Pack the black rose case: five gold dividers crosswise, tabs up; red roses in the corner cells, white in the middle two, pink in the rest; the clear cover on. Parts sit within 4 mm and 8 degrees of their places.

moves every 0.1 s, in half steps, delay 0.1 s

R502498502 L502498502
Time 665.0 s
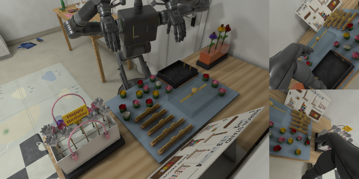C543 R469604452500600500533500406096t515488623i521606624m504606625r487607622l472604602e402600501 L550612483500600500467500594096t515512623i521394624m504394625r487393622l472396602e605588548

Lm500502500
Li498500500m500519499r500511501l500502501
R502496504 Li496500500m500544485r500542494l502524507
Li495500500m501555462r502563467l506554496
Lm502540457r503550448l507561468
Li498500500m502517469l505538455
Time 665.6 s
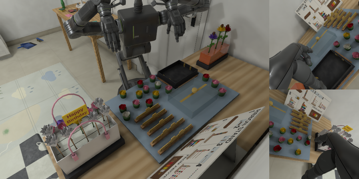C543 R469603452500600501533500406096t515488623i521606624m504606625r487607622l472604602e402600501 L550612483500600500467500594075t515512623i517395624m505448599r488450602l476438605e605588548

Lm501504488l501511465
Lm500501494l500500486
Li500501500m500500495r500500495l500499494
R500488504 Lt500494501i500506501
R500472506 Lt500489501i500511501
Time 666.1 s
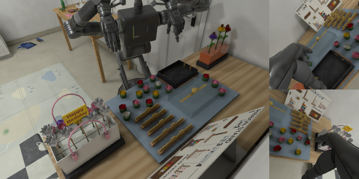C543 R469603452500600501533500406096t515488623i521606624m504606625r487607622l472604602e402599501 L550612483500600500467500594069t515511623i515397624m506456574r490460567l478461561e605588548

R492456521 Lt500488501i500514501
R483450541500498500500 Lt500487500i500514500
R466458568500496500500 Lt500487500i500513500
R453476590500494500500 Lt500487500i500513500
R445490604500492500500 L500498504t500487500i500513500
